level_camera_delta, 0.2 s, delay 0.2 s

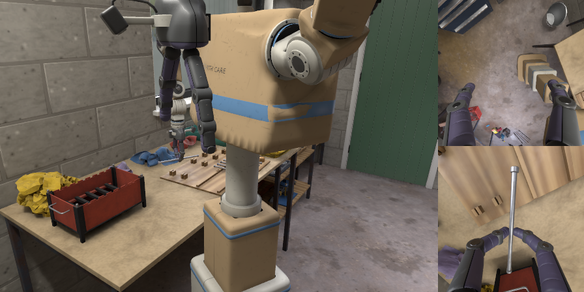R -175 536 1326, 0 100 0, 51 0 -86, 3, tips 0 -10 146, 0 10 146. L -45 112 395, 0 100 0, -46 0 89, 126, tips 0 75 146, 0 -74 147. Base. Camera 672, 0 34 94, 100 -1 0

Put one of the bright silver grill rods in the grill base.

R415469442500448500497t500505497i500492497 L500500500500500500500 B500500500
